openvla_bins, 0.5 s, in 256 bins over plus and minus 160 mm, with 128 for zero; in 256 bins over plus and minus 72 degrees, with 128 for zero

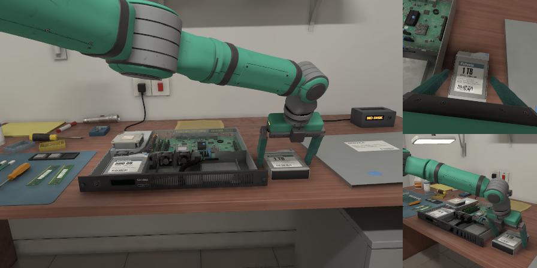R 238 76 863, 1 70 71, 100 -3 1, 128. Camera 1126, -3 -95 -30

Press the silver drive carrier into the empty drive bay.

128 126 128 128 128 128 182
